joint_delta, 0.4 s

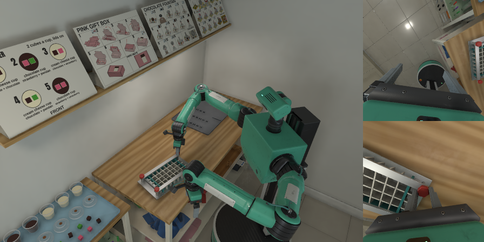R joints 95 65 -105 117 -93 79 -104, 500 -326 76, 0 0 -100, -40 -92 0, 30. L joints 117 48 -100 96 -71 98 -132, 587 274 319, 0 0 -100, 0 -100 0, 110. Torso joints 564. Base. Camera 841 993 1329, -21 -78 -59, -97 25 2

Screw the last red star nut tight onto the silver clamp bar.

R498502504501499502992470 L501500500500501501501500 B500500500
